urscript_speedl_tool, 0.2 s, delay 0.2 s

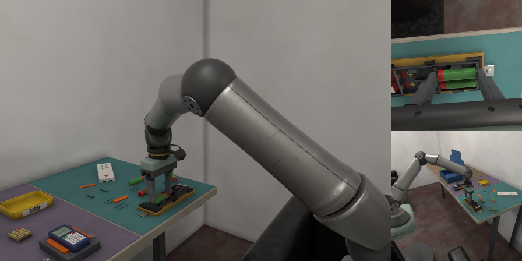R -108 389 809, 0 100 0, -57 0 -82, 64. Base. Camera 436, 0 23 97, 100 0 0

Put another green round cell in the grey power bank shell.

speedl(in_tool([-0.001, -0.001, 0.032, 0.00, -0.02, 0.00]), a=5)
rq_move(130)
set_base([0.000, 0.000, 0.00])
